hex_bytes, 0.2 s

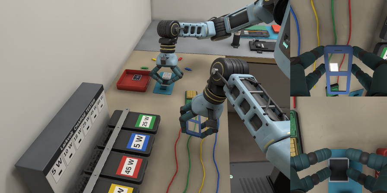R 51 537 771, -8 94 -33, -97 0 24, 18, tips 19 -17 109, 19 17 108, -19 20 110, -19 -20 110. L 117 508 496, -30 95 11, -94 -31 13, 40, tips 19 28 130, 19 -29 131, -19 -28 131, -19 28 131. Base. Camera 577, -4 61 79, 100 6 0

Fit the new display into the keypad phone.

93466C84981580E7A6D1F8008008008008008008007F48018008117F0800800800800800800C64800800800800800800800800800800800800800800800
